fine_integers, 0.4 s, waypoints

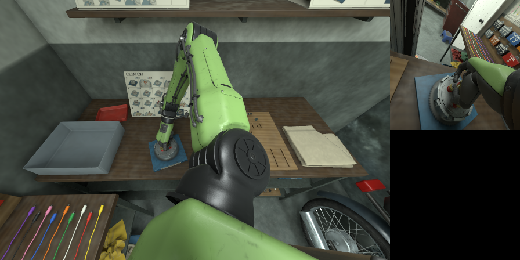R 355 -343 93, 0 0 -100, -1 100 0, 3, tips 14 34 106, 23 59 108, 7 45 69, -11 42 62. Base. Head -66 52. Camera 81 -69 690, 25 -56 -79, -91 -41 0
35503,-34253,9327,83,-31391,-57,350,1408,3358,10580,2266,5924,10824,673,4491,6901,-1062,4190,6204,0,0,0,-11526,9089

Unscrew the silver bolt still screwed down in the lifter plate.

35465,-34258,9364,89,-31395,-37,0,1932,4023,10352,1971,5050,10604,671,4497,6832,-1062,4189,6214,2,0,0,-11523,9089
